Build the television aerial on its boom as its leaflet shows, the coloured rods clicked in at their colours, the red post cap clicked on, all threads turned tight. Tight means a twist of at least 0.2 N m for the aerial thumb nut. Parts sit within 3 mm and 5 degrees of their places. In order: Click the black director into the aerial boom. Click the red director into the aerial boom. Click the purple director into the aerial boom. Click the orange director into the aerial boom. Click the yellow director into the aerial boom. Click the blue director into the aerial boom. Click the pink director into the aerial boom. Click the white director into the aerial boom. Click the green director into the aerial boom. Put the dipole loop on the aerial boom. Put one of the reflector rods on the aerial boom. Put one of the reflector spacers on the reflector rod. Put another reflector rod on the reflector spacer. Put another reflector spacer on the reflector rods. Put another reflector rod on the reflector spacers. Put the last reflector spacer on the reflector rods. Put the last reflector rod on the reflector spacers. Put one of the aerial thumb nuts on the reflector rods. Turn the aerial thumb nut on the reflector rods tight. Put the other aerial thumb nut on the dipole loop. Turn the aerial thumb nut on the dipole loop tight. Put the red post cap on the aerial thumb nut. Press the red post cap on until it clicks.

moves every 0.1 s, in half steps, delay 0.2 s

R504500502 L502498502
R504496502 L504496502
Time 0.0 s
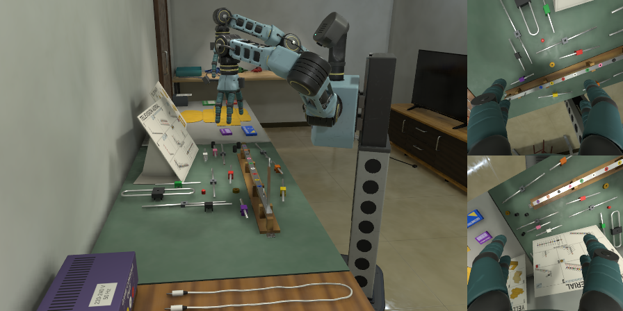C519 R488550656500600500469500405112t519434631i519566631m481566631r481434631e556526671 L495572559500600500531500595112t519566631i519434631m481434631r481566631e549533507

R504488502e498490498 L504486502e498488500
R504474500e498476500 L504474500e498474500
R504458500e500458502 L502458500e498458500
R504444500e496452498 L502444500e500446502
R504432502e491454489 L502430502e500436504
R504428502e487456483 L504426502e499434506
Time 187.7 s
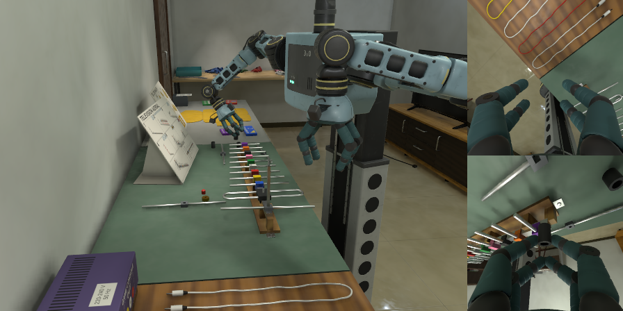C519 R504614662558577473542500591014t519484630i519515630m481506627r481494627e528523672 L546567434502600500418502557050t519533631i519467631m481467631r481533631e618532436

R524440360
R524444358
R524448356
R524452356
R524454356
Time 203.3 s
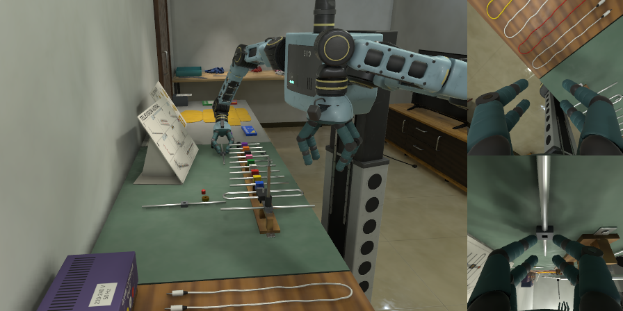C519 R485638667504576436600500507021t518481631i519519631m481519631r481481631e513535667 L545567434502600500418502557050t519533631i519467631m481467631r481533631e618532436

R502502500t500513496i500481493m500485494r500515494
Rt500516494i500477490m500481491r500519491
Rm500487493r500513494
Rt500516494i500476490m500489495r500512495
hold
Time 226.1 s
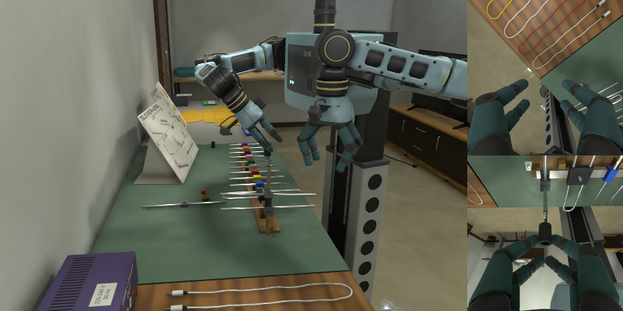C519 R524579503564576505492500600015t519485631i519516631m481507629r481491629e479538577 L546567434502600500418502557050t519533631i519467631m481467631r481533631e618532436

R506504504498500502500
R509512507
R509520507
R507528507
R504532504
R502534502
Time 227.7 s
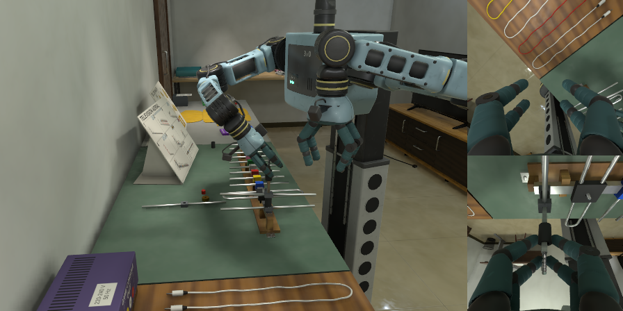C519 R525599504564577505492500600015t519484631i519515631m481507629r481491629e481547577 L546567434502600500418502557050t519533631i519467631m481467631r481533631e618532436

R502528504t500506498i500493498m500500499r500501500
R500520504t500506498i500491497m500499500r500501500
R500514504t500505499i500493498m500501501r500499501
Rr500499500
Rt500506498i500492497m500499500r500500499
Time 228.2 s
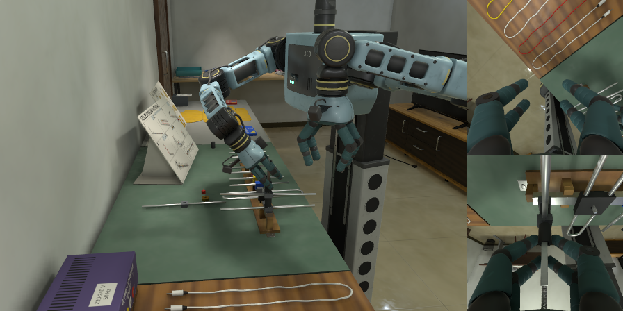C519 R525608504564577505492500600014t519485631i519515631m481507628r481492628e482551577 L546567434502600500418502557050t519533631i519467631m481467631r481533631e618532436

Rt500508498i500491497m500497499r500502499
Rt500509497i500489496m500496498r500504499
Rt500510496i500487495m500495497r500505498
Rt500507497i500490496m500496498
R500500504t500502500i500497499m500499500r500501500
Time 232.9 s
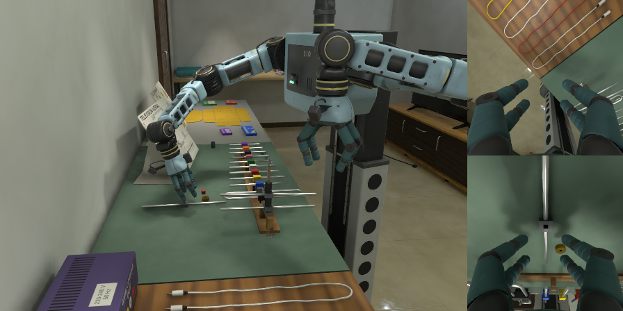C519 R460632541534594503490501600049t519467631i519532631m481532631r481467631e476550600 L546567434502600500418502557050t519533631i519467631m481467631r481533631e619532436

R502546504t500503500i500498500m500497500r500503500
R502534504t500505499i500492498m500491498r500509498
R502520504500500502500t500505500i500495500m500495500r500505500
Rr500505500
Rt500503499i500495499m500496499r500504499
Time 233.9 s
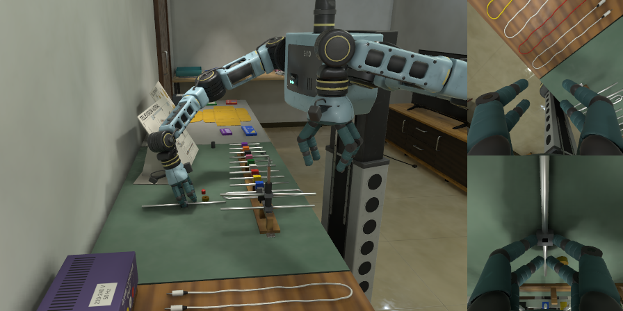C519 R459640541534594504490500600018t519483630i519517631m481506627r481493627e478554597 L546567434502600500418502557050t519533631i519467631m481467631r481533631e619532436

hold
R502490502t500521491i500469484m500481489r500519489
R504478500t500522490i500467482m500479487r500520487
R513456491r500520487
R526436480
R545418464
R564408453
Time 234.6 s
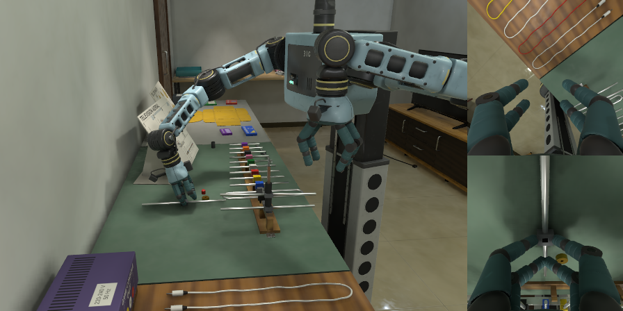C519 R460638541534594504490500600017t519483630i519517630m481505627r481495627e477553598 L546567434502600500418502557050t519533631i519467631m481467631r481533631e619532436

R581402447e486456497
R591400444e489456491
R599400446e491458487
R603402447e494462477
R607404449e496466474
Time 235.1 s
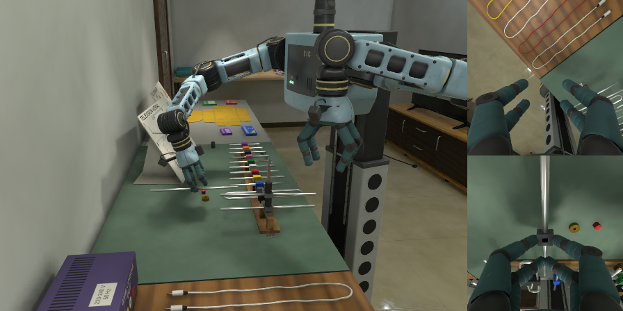C519 R472621531533594504490500600017t519484630i519517630m481505627r481495627e474545600 L546567434502600500418502557050t519533631i519467631m481467631r481533631e619532436

R609404449e499468466
R609406451500502498500e502468458
R611408451e504466448
R614412454e507462446
R614414454e511468439
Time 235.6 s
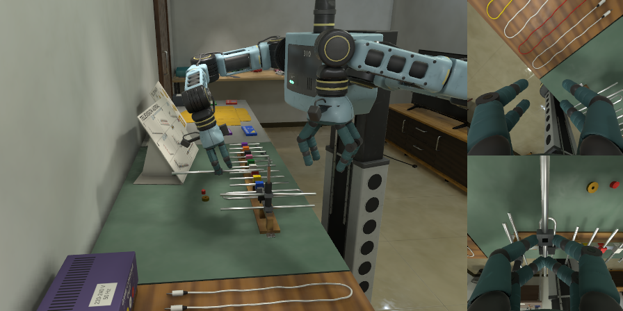C519 R492602520533594503491500600017t519484630i519517630m481505627r481495627e473538594 L546567434502600500418502557050t519533631i519467631m481467631r481533631e619532436

R617418452e518468429
R617424452 Le496504498
R608442453e526478428
R594466460e528482432
R565490471e522492452
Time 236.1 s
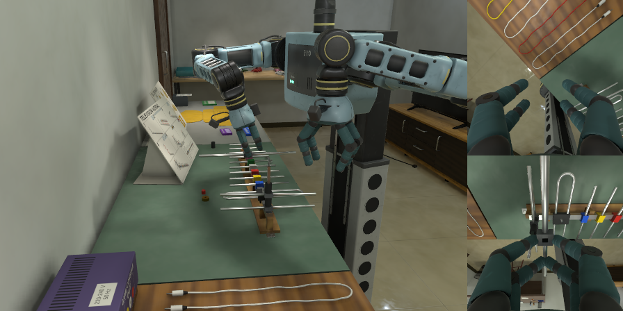C519 R514585510533594503491499600017t519484630i519517630m481505627r481495627e476531582 L546567434502600500418502557050t519533631i519467631m481467631r481533631e619531436

R535510485
R514514495
hold
hold
hold
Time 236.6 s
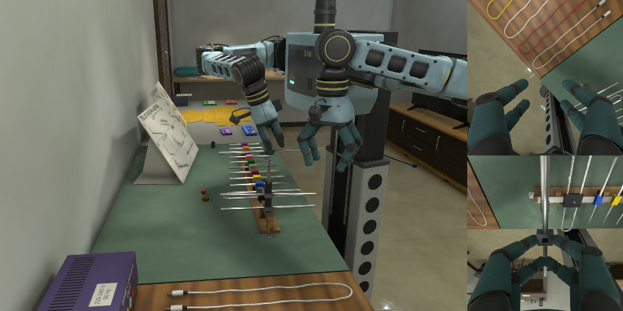C519 R526583504534594503491499600017t519484630i519517630m481505627r481495627e479530573 L546567434502600500418502557050t519533631i519467631m481467631r481533631e618532436

hold
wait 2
R500506504
R500512504498500500500
R500516504
R502516504
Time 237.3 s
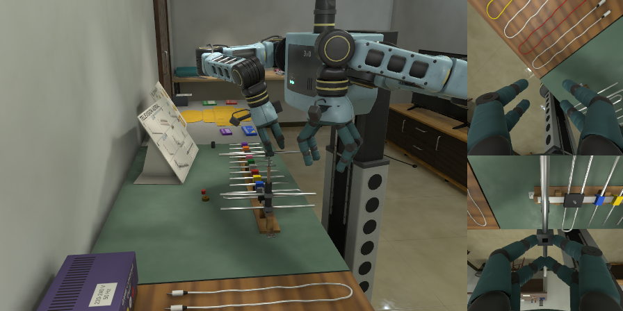C519 R526584504534594503491500600017t519484630i519517630m481505627r481495627e479530573 L546567434502600500418502557050t519533631i519467631m481467631r481533631e619532436

R502516502i500466481
R502516502
R502518502
R502520502
hold
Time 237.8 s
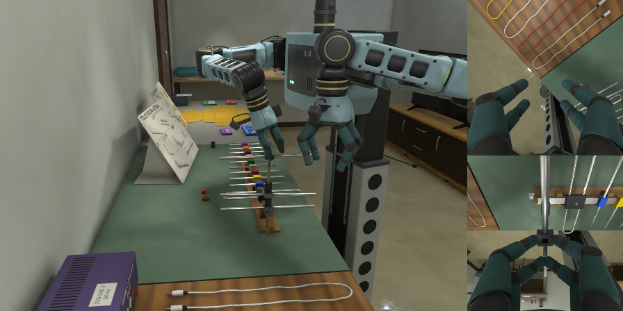C519 R526586504534594502491501600017t519484630i519517630m481505627r481495627e479531574 L546567434502600500418502557050t519533631i519467631m481467631r481533631e619531436

hold
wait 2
R502506504
hold
R502508504t500522490i500465479m500478486r500522486
R502516504t500523489i500463477m500477484r500523484
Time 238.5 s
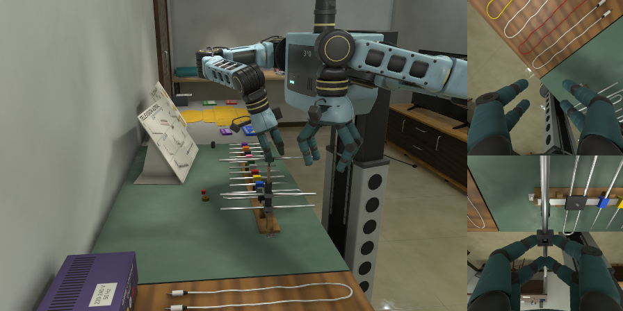C519 R526588504534594502491501600017t519484630i519517630m481505627r481495627e479532574 L546567434502600500418502557050t519533631i519467631m481467631r481533631e618532436

R502528504m500476484
R502548502r500524484
R502564502
R502574502
R502576502
R502568504
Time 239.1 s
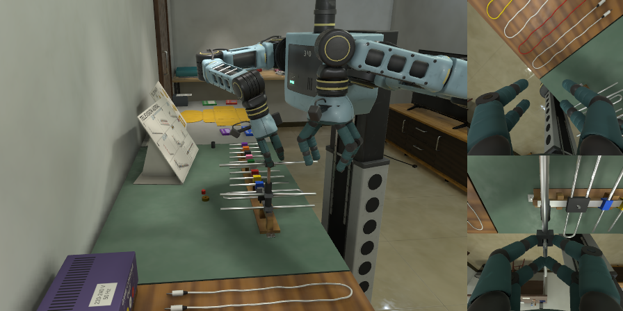C519 R526593504534594502491501600017t519484630i519517630m481505627r481495627e480535574 L546567434502600500418502557050t519533631i519467631m481467631r481533631e618532436

R502554502
R502542502
R502534502
hold
hold
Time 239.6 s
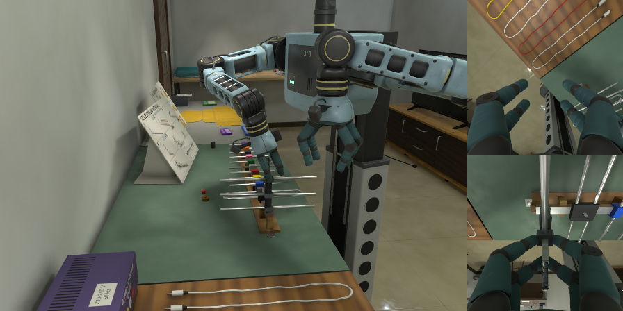C519 R526604504534594503491500600017t519484630i519517630m481505627r481495627e481540573 L546567434502600500418502557050t519533631i519467631m481467631r481533631e618532436

Rt500524488i500464478
hold
hold
R500506504t500512496i500480492m500487493r500513493
R500500504t500499500i500499500m500501500r500501500
R500498504t500497500i500502500m500502500r500498500
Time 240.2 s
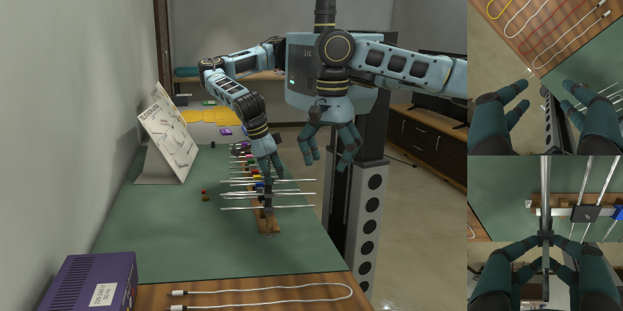C519 R526605504533594502491501600017t518485629i519518630m481505627r481495627e481540573 L546567434502600500418502557050t519533631i519467631m481467631r481533631e618531436

Rt500496500i500503500m500504500r500496500
Rt500494501i500505500m500510501r500489501
Rt500493501i500506500m500512503r500487503
Rt500497501i500503500m500512503r500488503
Rm500509502r500492502
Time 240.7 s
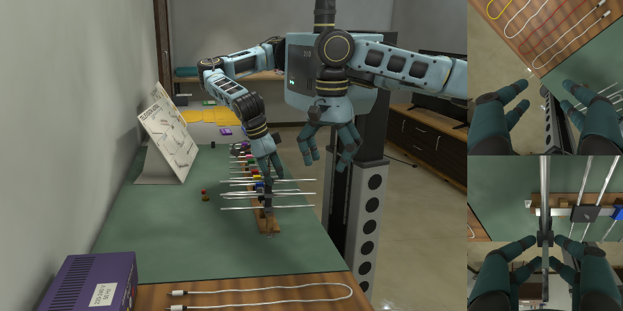C519 R526605504534594503491500600028t518478630i519522631m481512628r481487628e481540573 L546567434502600500418502557050t519533631i519467631m481467631r481533631e618532436

R500498502t500495500i500505500m500512501r500489501
R494492501t500491500i500508500m500512501r500488501
R486482501m500510501
R476472502
R466464501r500497500
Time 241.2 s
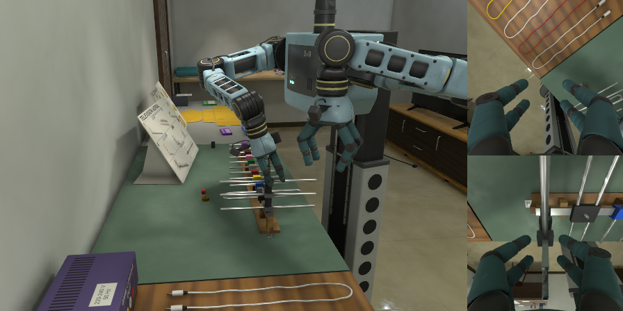C519 R526605504534594503491500600043t518470631i519529631m481529631r481471631e481540573 L546567434502600500418502557050t519533631i519467631m481467631r481533631e618532436

R460460499
R456460498
R454460498
R454460502
R452462520500496500500
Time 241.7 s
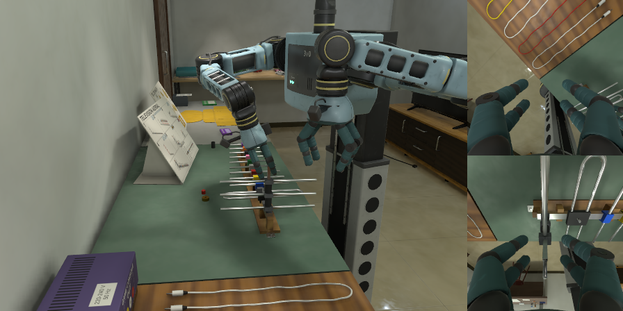C519 R518598503534594503491500600049t518467631i519532631m481533631r481467631e479537575 L546567434502600500418502557050t519533631i519467631m481467631r481533631e618532436

R450466546500494500500
R451478582500490500500
R456492615500488500500
R462504637500488500500
R465510648502488500500
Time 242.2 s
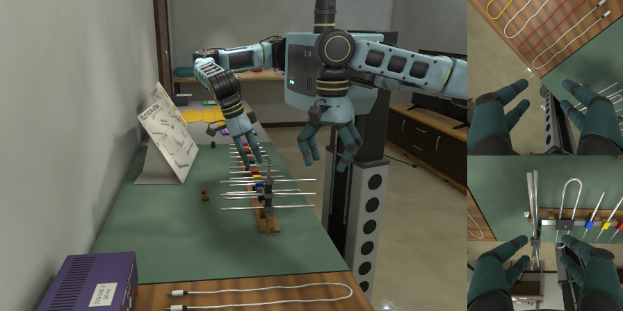C519 R509592510534594503488501599049t518467631i519532631m481533631r481467631e476534582 L546567434502600500418502557050t519533631i519467631m481467631r481533631e619532436

R469516652502488500500
R471518652502488500500
R475520652502488500500
R475520652502488498500
R475522652502488498500
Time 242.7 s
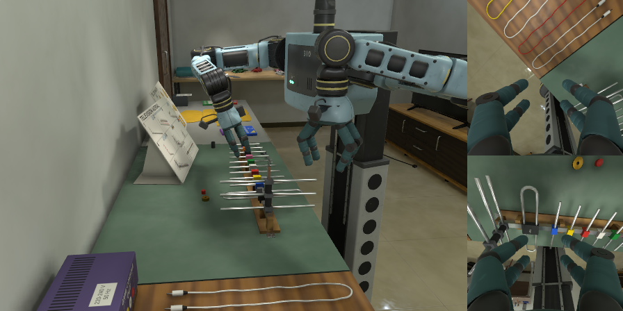C519 R502594539533594505480501598049t518467631i519532631m481533631r481467631e472533608 L546567434502600500418502557050t519533631i519467631m481467631r481533631e619532436

R475522652502490498500e549490635
R477522653502490500500
R477524653502490500500
R477524653502488500500
R477524653502488500500
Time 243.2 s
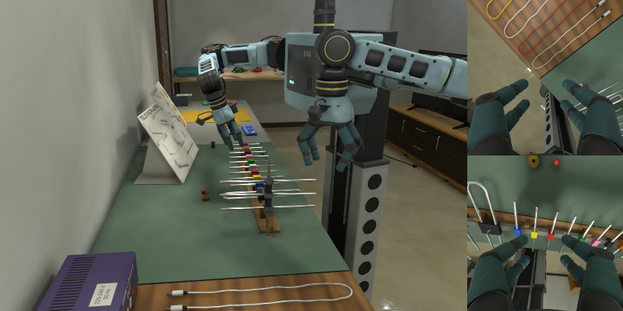C519 R496598568533594508474501596049t518467631i519532631m481533631r481467631e480533636 L546567434502600500418502557050t519533631i519467631m481467631r481533631e619532436

R477524653502490500500
R477524653502490500500
R477526653504490500500
R477526653504490500500
R477526653504490500500
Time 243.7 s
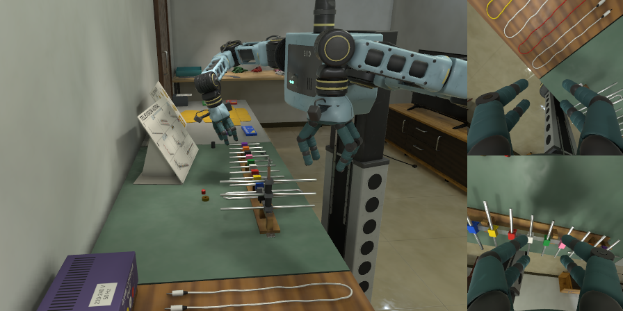C519 R492602597533594510467502594049t518467631i519532631m481533631r481467631e499531659 L546567434502600500418502557050t519533631i519467631m481467631r481533631e619532436

R477526653502488500500
R477526653502488500500
R479528653502488500500e578490527 Le500500502
R477528655502490502500
R477528653502490502500
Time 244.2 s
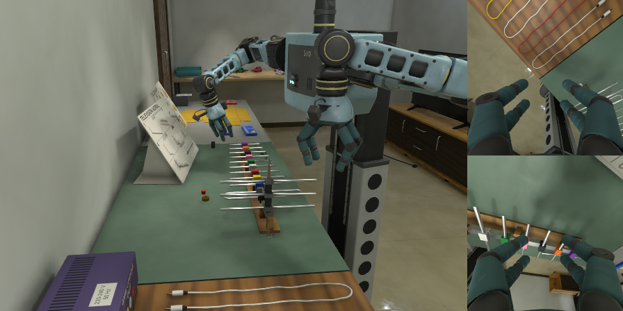C519 R487608626532594512461501592049t518467631i519532631m481533631r481467631e518528670 L546567434502600500418502557050t519533631i519467631m481467631r481533631e618532436

R477530653502490502500
R479530653502488500500
R477530653502488500500e516500505
R477532653504488500500e506502501
R477534653504488502500e492504499
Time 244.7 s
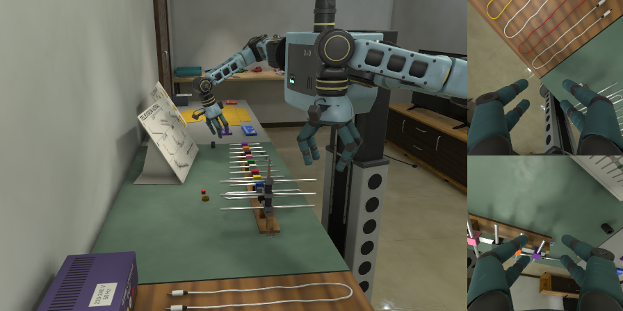C519 R483613656531594514455502589049t518467631i519532631m481533631r481467631e529527672 L546567434502600500418502557050t519533631i519467631m481467631r481533631e618532436

R479536651504488502500e480504496
R477538649502486502500e471508491
R478542643502486502500e457514488
R481548625502486502500
R485550601504488502500
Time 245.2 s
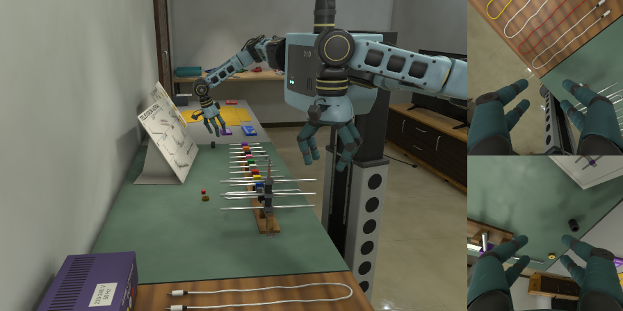C519 R478620685530594516448502586049t518467631i519532631m481533631r481467631e527527672 L546567434502600500418502557050t519533631i519467631m481467631r481533631e618532436

R490546565
R495538538
R497526516
hold
hold
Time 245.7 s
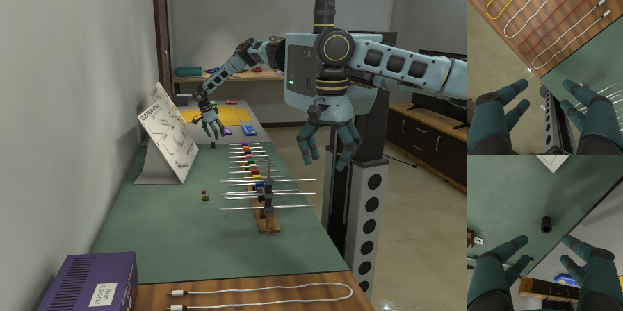C519 R476629701529594519443501582049t518467631i519532631m481533631r481467631e518531669 L545567434502600500418502557050t519533631i519467631m481467631r481533631e618532436

hold
hold
hold
R502498500
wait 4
R502500496
hold
hold
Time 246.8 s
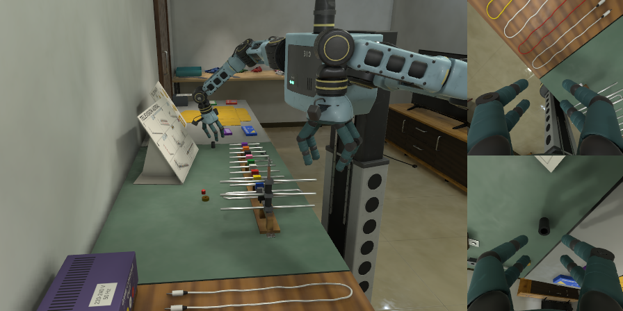C519 R476630701528594520443500582049t518467631i519532631m481533631r481467631e516531669 L546567434502600500418502557050t519533631i519467631m481467631r481533631e618532436

hold
hold
R502512498t500512500i500488500m500488500r500512500
R504526498
R504536498t500512500i500488500m500488500r500512500
R502536498t500511500i500489500m500487500r500512500
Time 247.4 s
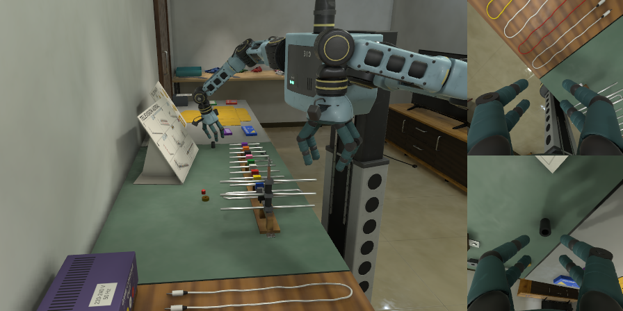C519 R476631700528594520443500582038t518473631i519527631m481528631r481472631e516531669 L546567434502600500418502557050t519533631i519467631m481467631r481533631e618532436

R502526500t500502500i500497500m500496499r500504499
Rt500505499i500491498m500490497r500510497
R502506500t500501500i500499500m500498500r500502500
Rt500505499i500493498m500492498r500507498
Rt500509497i500488496m500489496r500510496
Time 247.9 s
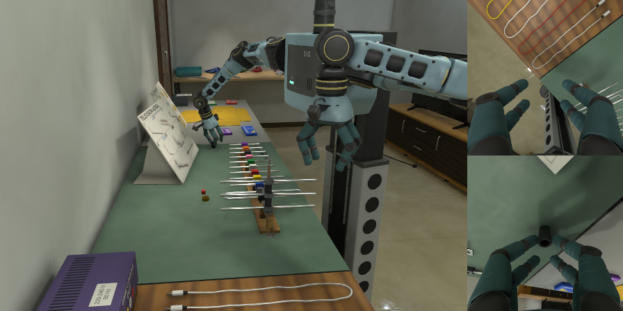C519 R476637700528594520443500582016t518483631i519516630m481514630r481486630e512533667 L545567434502600500418502557050t519533631i519467631m481467631r481533631e618532436

Rt500511496i500485494m500487494r500513495
Rt500510496i500485494
Rt500510496i500484494m500493497r500507497
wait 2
R502490500
R502478496
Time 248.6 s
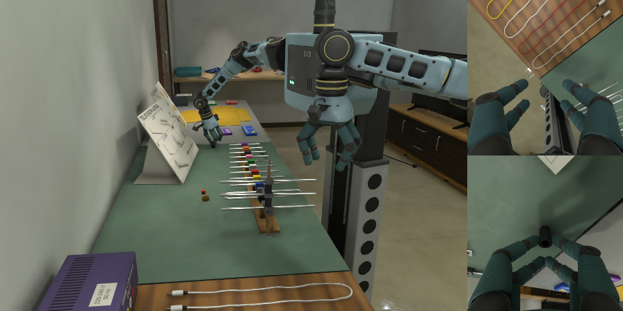C519 R476637700528594520443500582014t518485630i519515630m481506628r481493628e512533667 L546567434502600500418502557050t519533631i519467631m481467631r481533631e618532436

R504464474
R507456446
R509448414
R512446389
R513444373
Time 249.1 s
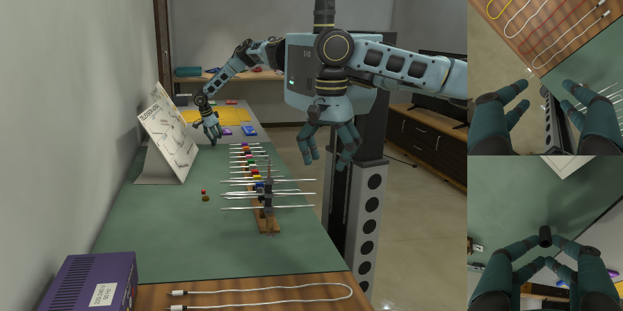C519 R476632696528594520443500582014t518485630i519516631m481505628r481493628e516531669 L545567434502600500418502557050t519533631i519467631m481467631r481533631e618532436

R514446363
R514446359
R514448357498500498500
R516450357
R516452357
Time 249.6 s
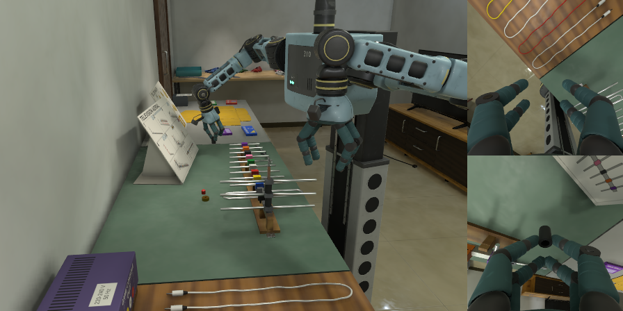C519 R478622671527594520443499582014t518485630i519515631m481505628r481493628e525527671 L546567434502600500418502557050t519533631i519467631m481467631r481533631e618532436

R518454357
R516454355
R516454355
R516454355
R518454355
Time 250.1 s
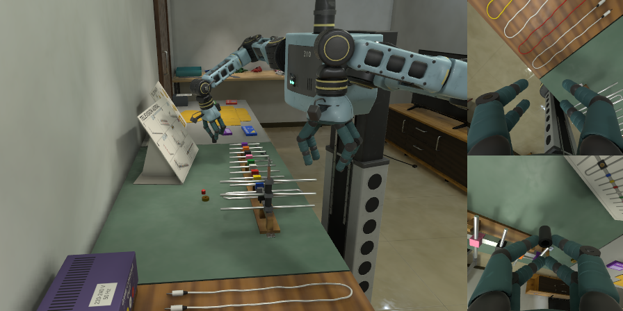C519 R480612643528594520443499582014t518485630i519515631m481505628r481493628e522527671 L546567434502600500418502557050t519533631i519467631m481467631r481533631e618532436

R516456355
R516456355e411516456
R516456355e402512443
R516454357e400506431
R518456357
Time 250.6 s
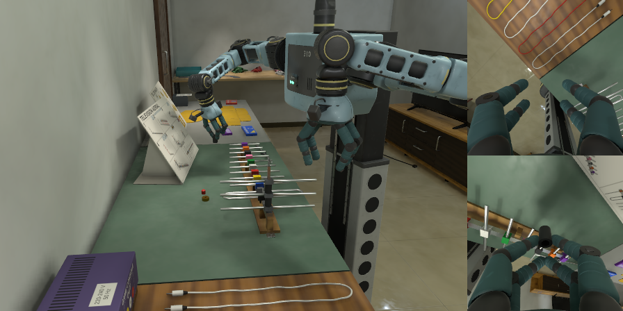C519 R483604614528594520443500582014t518485630i519515631m481505628r481493628e509530666 L546567434502600500418502557050t519533631i519467631m481467631r481533631e618532436

R518456357
R518456357
R518456357
R516456355
R516456355e427490367
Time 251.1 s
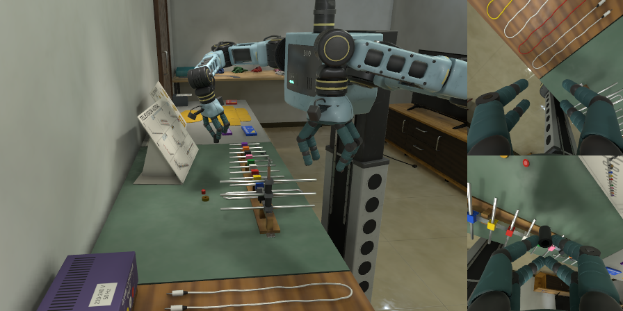C519 R485595586528594520443499582014t518485630i519515631m481505628r481493628e489531650 L546567434502600500418502557050t519533631i519467631m481467631r481533631e618532436

R516456355
R518456355
R518458355
R516458355
R516458355
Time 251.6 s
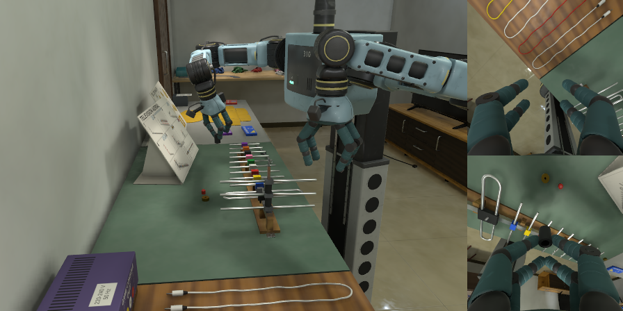C519 R487587558528594520443499582014t518485630i519515631m481505628r481493628e475530626 L546567434502600500418502557050t519533631i519467631m481467631r481533631e618532436

R517460353t500509497i500483493
R517460353
R516462355
R516464359
R517470371
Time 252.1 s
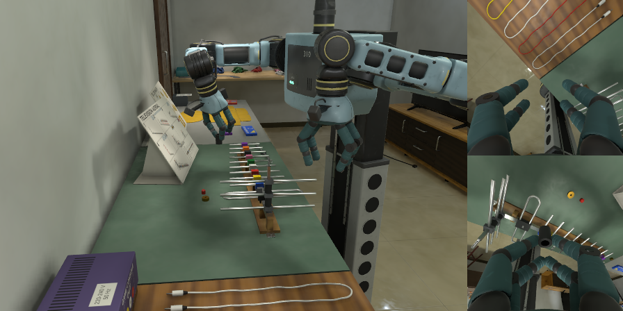C519 R490579529528594521443499582014t518485630i519515631m481505628r481493628e472528597 L546567434502600500418502557050t519533631i519467631m481467631r481533631e618532436

R516478389
R511490417
R507498444
R505504470
hold
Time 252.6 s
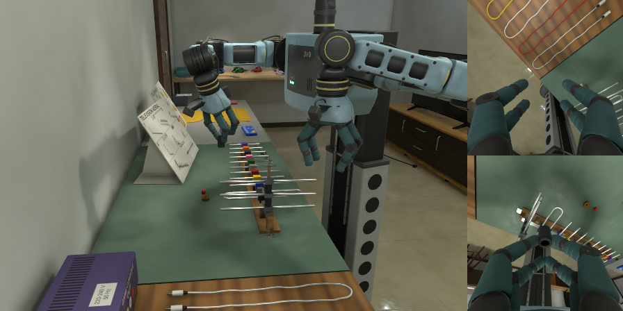C519 R492574506529594520443500582014t518485630i519515631m481505628r481493628e480525573 L546567434502600500418502557050t519533631i519467631m481467631r481533631e618532436

hold
hold
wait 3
R499498506
hold
hold
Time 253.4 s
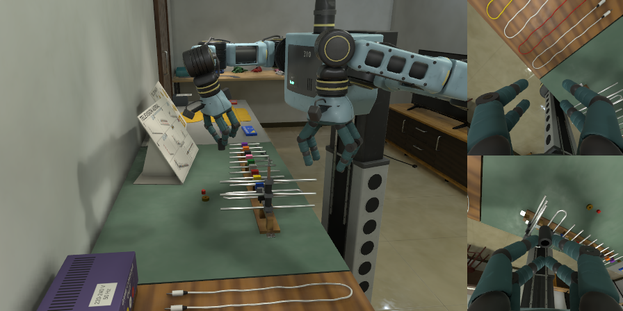C519 R492575503528594519443500582014t518485630i519515631m481505628r481493628e482525569 L546567434502600500418502557050t519533631i519467631m481467631r481533631e618532436

hold
hold
B496501500
B485504500
B470508500
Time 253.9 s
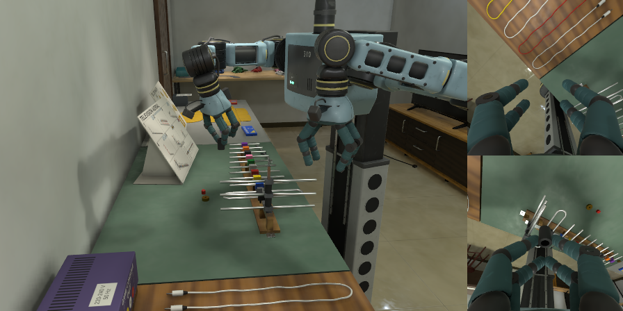C519 R492575503528594519443500582014t518485630i519515631m481505628r481493628e481525570 L546567434502600500418502557050t519533631i519467631m481467631r481533631e618532436

B456512500
B448515500
B447515500
B453513499
B464510499
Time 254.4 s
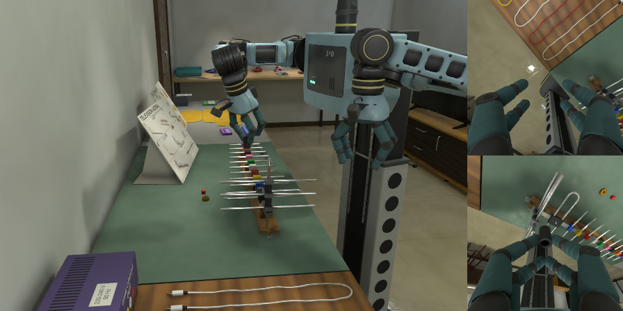C519 R513574505528594519443500582014t518485630i519515631m481505628r481493628e499525571 L567567436502600500418501557050t519533631i519467631m481467631r481533631e637533438

B479506500
hold
hold
hold
hold
